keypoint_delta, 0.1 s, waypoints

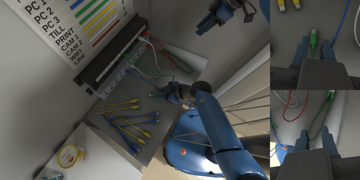R 239 407 475, -46 87 15, 29 0 96, 28. L 48 611 263, -67 69 28, 32 -7 95, 28. Base. Camera 1464, -11 90 43, 99 13 0

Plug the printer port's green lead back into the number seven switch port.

R500500500499500498499501498 L484518485507484527511504530 B500500500
